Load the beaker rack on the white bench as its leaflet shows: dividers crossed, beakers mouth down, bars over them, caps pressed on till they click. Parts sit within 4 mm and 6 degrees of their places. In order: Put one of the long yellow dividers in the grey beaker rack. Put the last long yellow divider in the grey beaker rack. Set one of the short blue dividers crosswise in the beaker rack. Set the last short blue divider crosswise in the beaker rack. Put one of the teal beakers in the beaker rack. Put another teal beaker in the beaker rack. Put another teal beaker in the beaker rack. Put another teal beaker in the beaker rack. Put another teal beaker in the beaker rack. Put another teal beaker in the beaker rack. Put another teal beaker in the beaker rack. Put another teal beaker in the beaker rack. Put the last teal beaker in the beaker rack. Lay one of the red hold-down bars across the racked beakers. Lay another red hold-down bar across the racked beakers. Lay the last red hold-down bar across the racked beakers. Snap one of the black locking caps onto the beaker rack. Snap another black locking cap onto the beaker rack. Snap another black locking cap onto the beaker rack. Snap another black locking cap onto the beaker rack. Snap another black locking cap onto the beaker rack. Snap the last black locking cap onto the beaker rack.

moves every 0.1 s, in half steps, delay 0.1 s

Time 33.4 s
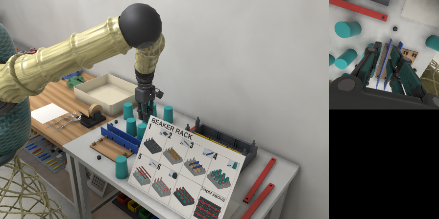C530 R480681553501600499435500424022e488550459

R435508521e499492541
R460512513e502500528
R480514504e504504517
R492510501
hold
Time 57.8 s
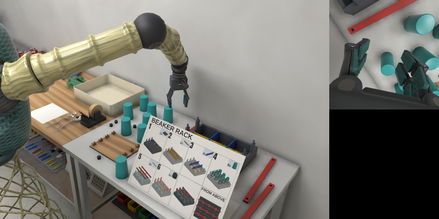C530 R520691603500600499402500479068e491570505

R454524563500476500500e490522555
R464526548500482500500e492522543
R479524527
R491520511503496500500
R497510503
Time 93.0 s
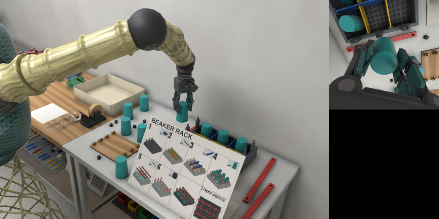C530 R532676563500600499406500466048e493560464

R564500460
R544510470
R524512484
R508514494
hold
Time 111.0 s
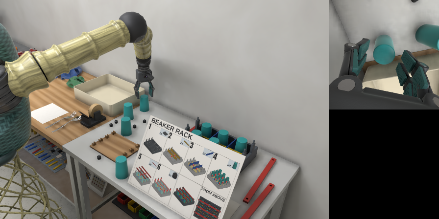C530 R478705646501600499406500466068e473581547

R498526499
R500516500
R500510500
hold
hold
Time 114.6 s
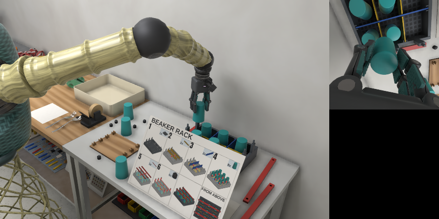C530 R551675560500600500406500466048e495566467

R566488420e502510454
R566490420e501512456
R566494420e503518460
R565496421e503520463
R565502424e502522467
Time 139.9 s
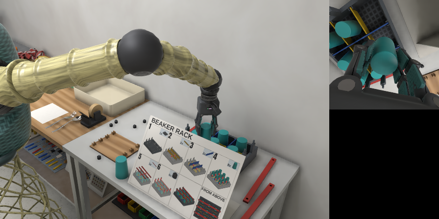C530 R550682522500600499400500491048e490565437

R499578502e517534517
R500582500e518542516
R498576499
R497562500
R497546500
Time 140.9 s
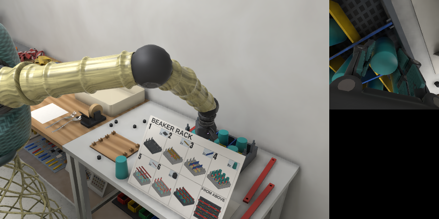C530 R550709522500600499400500491048e496577445

hold
hold
R499502502502500501520
hold
hold
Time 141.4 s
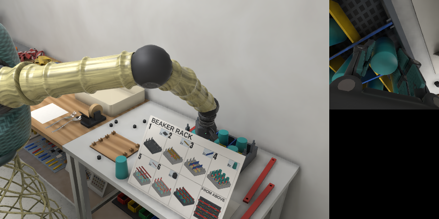C530 R550709522500600499400500491062e496577445

hold
hold
hold
R498478499
R497458500e492482482
R496442505e489476480
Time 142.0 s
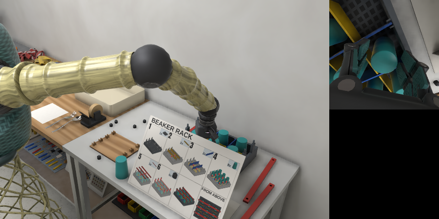C530 R550705522500600500400500491068e495575443

R491436508e488470487
R476436525498496499500e488466495
R456442542497494500500
R437450554499492502500
R424456558500490500500
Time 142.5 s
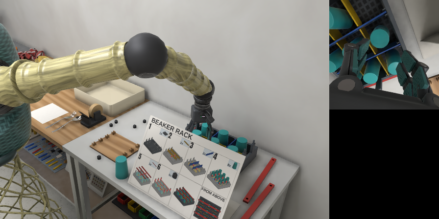C530 R541689530500600499401500487068e492565443

R416462555500488500500e491468516
R411468548499486502500e491472513
R408474540500486503500e490470512
R403478533502486501500e488470508
R398480521500484500500e487472502
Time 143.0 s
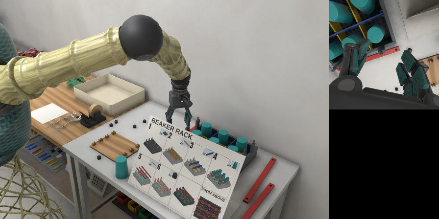C530 R517681542501600499403501475068e488556446

R396484508499482502500e487474494
R397488491500482503500e486478483
R399494477500484503500e485482471
R405500461502484501500e484488460
R408506447500482500500e485494453
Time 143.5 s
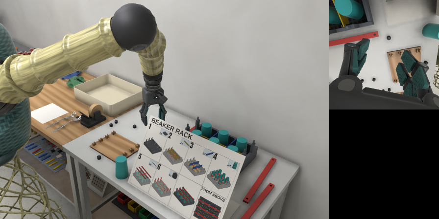C530 R489679538501600500409501459068e484550441

R416512436499484502500e485502447
R425518431499486502500e485510437
R433524424500486503500
R441530418499488502500
R451538419499490502500e485530434
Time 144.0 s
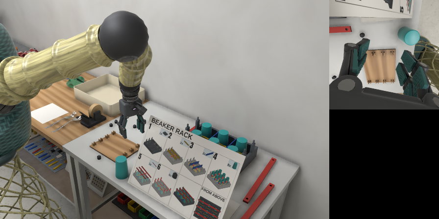C530 R470684518501600500415501447068e480552424

R459544428499492502500e491540437
R472548444499494502500e497538461
R484546463497496500500e504528483
R493536481
R497522495
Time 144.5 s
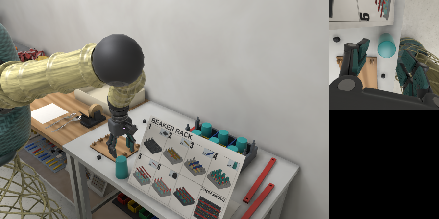C530 R463696505500600499418500443068e479561414

R498510499500500500500
hold
hold
hold
R496516502
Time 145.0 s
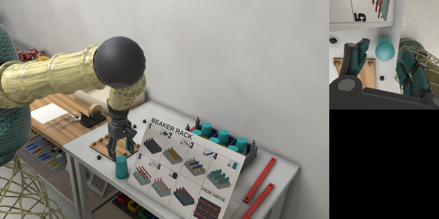C530 R463697504500600499418500443068e480562414

R493534499
R496542499
R497540500e520528517
R499534502e516526512
R500526500e511520512
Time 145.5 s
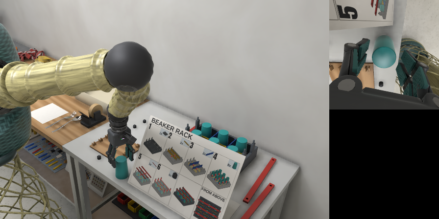C530 R462707504500600499418499442068e485568419

R500518500e508512507
R499510502e504508501
hold
hold
R498500499500500500470
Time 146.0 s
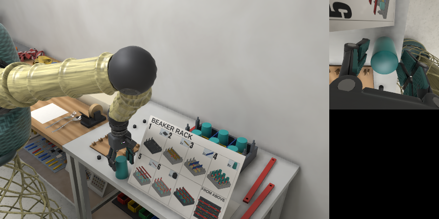C530 R462710504500600499418500443068e486570420

hold
hold
R499498502
hold
hold
R499480502500500500490
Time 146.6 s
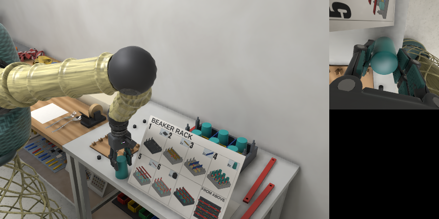C530 R462710504500600499418500442048e486570420

R500458500
R500432500e469460468
R503412503e459452459
R507398501e451448456
R511396502e448450453
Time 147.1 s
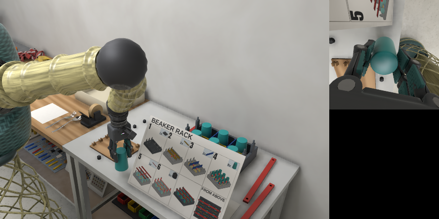C530 R463694504500600500418500443048e476559410

R519394503e448456456
R524396502e450464457
R533398502e454470461
R538400501e459476465
R548406502e465480473
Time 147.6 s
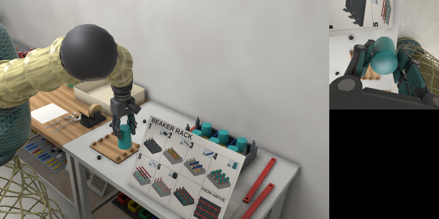C530 R469665504500600500418500443049e463550397

R558412503e473484482
R568420503e482486493
R578426504498500499500e490486502
R590440503e499488510
R597452504e508490518
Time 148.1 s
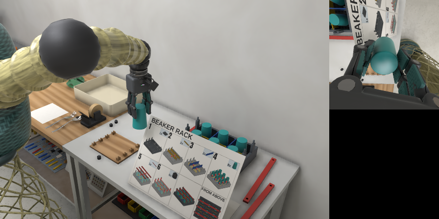C530 R487643505500600500418499443049e459547395

R600468504e516492524
R602480504e519494530
R605492503e525498535
R605504503e530502539
R604516505e533506541
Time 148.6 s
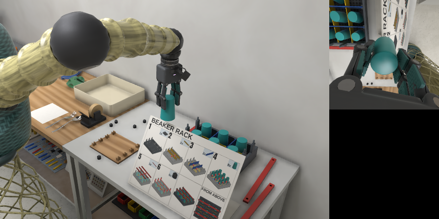C530 R516637506499600499418499443048e465546404

R602526503e536510544
R601534502e538514545
R598540502e539518547
R592550503e541524548
R588556505e541528548
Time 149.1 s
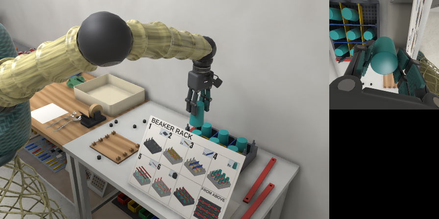C530 R543646506499600499418498443048e476551417

R582566502e541532548
R577572503e541536548
R567578502e539542544
R554580502e534544540
R536572502e525536529
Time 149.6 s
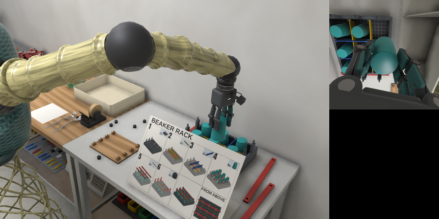C530 R564665507499600499418498443048e486561431

R520560501e519528521
R507540501e512520510
R500524500
R497510500
hold
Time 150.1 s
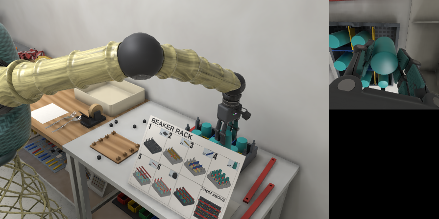C530 R569678507500600499418499443048e489566434

hold
hold
R499516502
R500536500
R500562500502500501500
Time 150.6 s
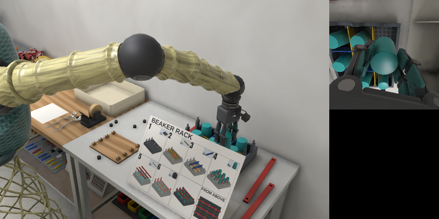C530 R568682507500600499418499442048e490567435

R500576500
R498582499e518542516
R497576500e515540513
R496562502
R499546502
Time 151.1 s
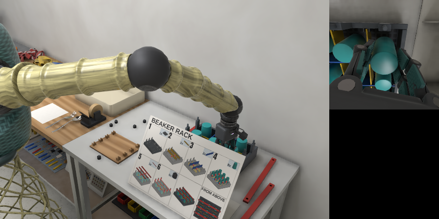C530 R568703507499600500418499442048e495577439

R499532502
R497526500
R499516502
R499510502
R499502502
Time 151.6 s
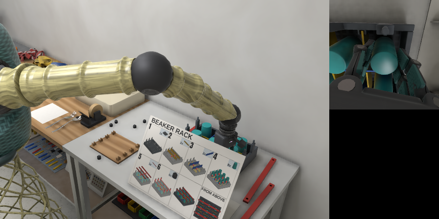C530 R568709507499600500418499442048e496580442

hold
hold
R499502502500500500519
hold
hold
hold
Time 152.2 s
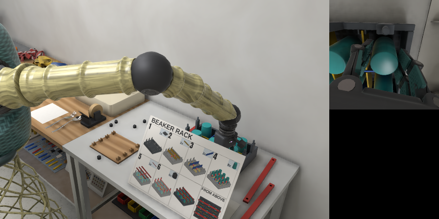C530 R568709507499600500418499442068e496581442

hold
hold
R498498499
hold
R498498499
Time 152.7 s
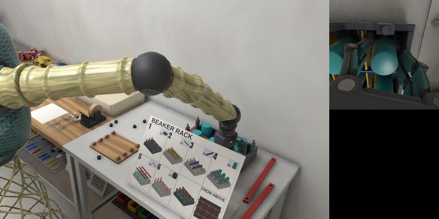C530 R568709507499600500418499442068e496580441

R498498499
hold
hold
R499478502
R499456502
R501440498500502500500e489476480
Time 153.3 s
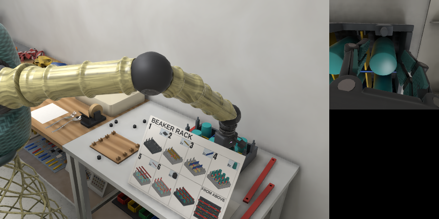C530 R569706506499600500418499442068e495578440

R504436495500508500470
R513448490500518500500
R523466485499526502500
R528480482499532502500
R530486481498536499500
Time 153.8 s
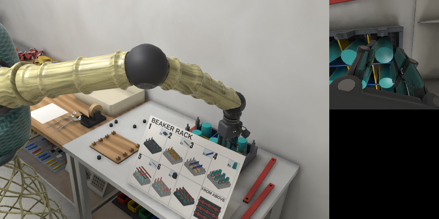C530 R572693504499600500410499456038e493573438

R530490478498538499500
R530490478500538500500
R530494478500538500500e505508504
R530496478498536499500e505508507
R530498478498536499500e505508510
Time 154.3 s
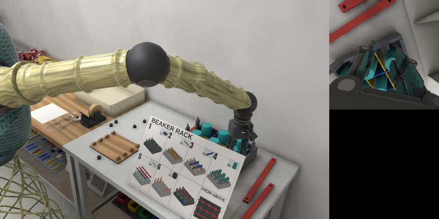C530 R581691497500600500400500490038e494574440

R531498479500538500500
R530500478500538500500
R530500478498536499500
R530500478498536499500
R528500479500536500500
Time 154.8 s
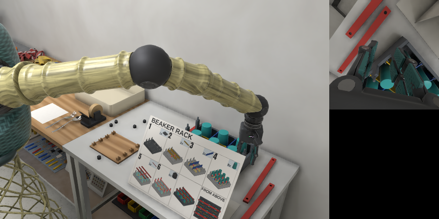C530 R590691491500600499403500525038e495577443

R528502479500536500500
R530502481498536499500
R524502484498530499500
R518502489498522499500
R511500491498514499500
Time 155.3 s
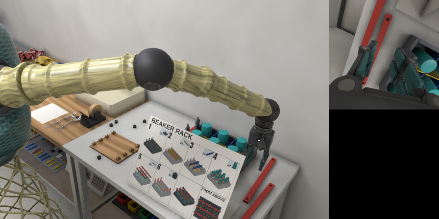C530 R597692486500600499416500554038e497580448

R504498495500510500500
R501498498
hold
hold
hold
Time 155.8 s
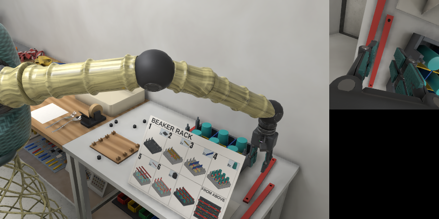C530 R599693485500600499419500559038e497581448

hold
hold
R497498503
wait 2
R499498502
hold
R500500503500500500490
R508510515
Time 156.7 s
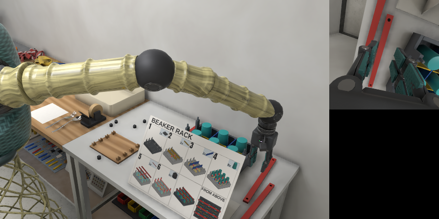C530 R599693485500600499419500559034e497581449

R521522528
R533542544
R541562554498498499500
R539576552
R533582544
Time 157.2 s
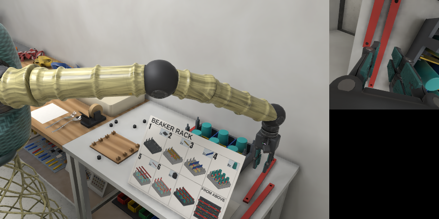C530 R608706497499600498419500558028e502599466

R522572527
R510558513
R503542505
R499532502
R500520503
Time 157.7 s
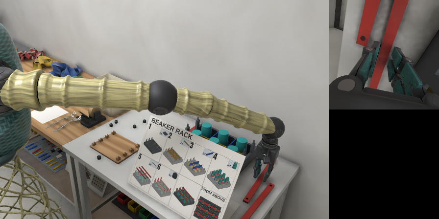C530 R611721501500600498419501558028e502618476

R499512502
R500504500
hold
hold
R497498500500500500472
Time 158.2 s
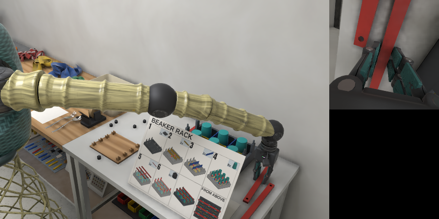C530 R611723501500600498419501558028e502620477

hold
hold
hold
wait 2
R499478502
R499454502e501458480
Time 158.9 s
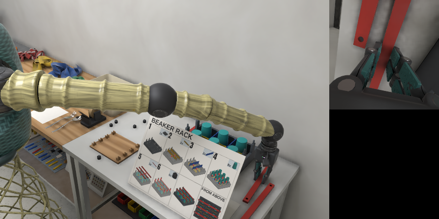C530 R611723501500600498419501558021e502618476

R495424506500496500500e503432471
R490406512500490500500
R485396524500482500500
R479398534502474501500
R474410543500468503500
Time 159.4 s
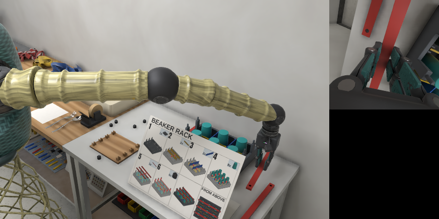C530 R609701504501600499413501550021e502595469

R471422546499464502500
R470438548500462500500
R468448549500462500500e495460493
R468458549499462502500
R470464548500462503500
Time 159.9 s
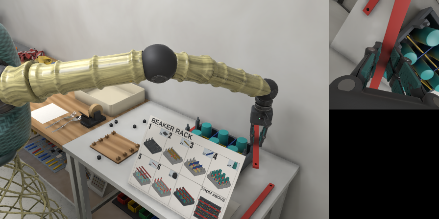C530 R601683517501600498402501517021e499581468

R471472549502464501500
R471476549500464500500
R468480549500462500500
R468484549500462500500
R471488549500464500500
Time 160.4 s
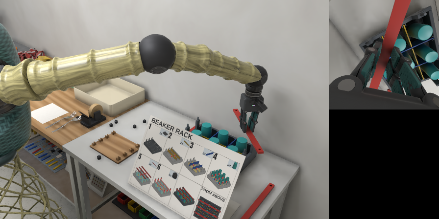C530 R593677530500600499402500482021e498575470

R470492548502464501500
R470500548502462501500
R470502548500462500500e501502511
R468508549500462500500
R470514548500464500500
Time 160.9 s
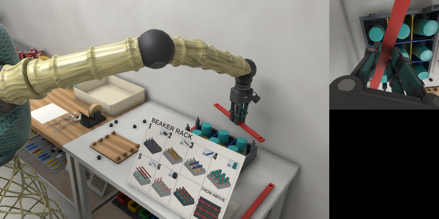C530 R585676543500600499414500448021e497574473

R470524548500464500500
R471534546500466500500
R477544536500472500500
R485546524502480501500
R491538513503490500500
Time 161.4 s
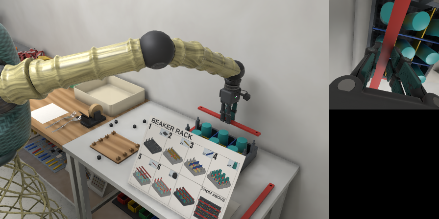C530 R578686554500600498434499425021e498579479

R496524505501496498500
R497508500
R497500500
hold
hold
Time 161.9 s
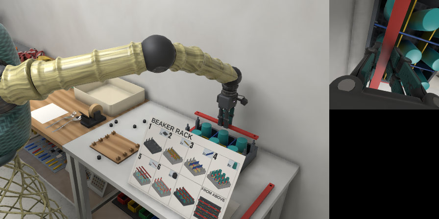C530 R577691555500600499437500423021e499580480

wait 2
R499504502
R499510502
R500512500
R500512500e504512501
R500512500e504514498
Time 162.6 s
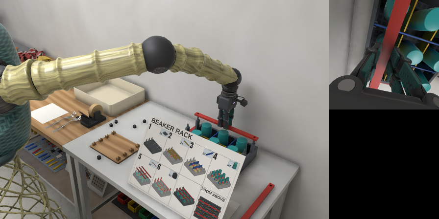C530 R577693555500600499437499423021e499582480

R499512502
R499512502
R499514502
R497514500
R497514500
